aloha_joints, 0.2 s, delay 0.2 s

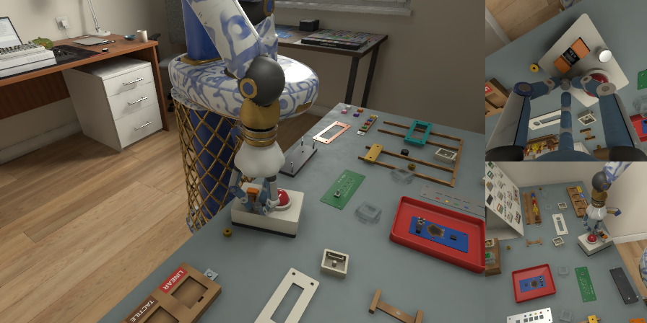R joints 76 54 46 119 -66 40 -36, 367 -245 71, -1 0 -100, 63 78 0, 22, tips 0 -19 147, 16 10 147, -17 9 147. Torso joints 585. Base. Camera 709 -554 480, -65 52 -56, 63 78 -2
[1.335, 0.938, 0.802, 2.070, -1.152, 0.692, -0.621, 0.15, 0.000, -0.019, 0.147, 0.016, 0.010, 0.147, -0.017, 0.009, 0.147, 0.585, 0.000, 0.000, 0.000]

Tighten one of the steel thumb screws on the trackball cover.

[1.358, 0.969, 0.832, 2.067, -1.192, 0.719, -0.924, 0.15, 0.000, -0.019, 0.147, 0.016, 0.010, 0.147, -0.017, 0.009, 0.147, 0.585, 0.000, 0.000, 0.000]
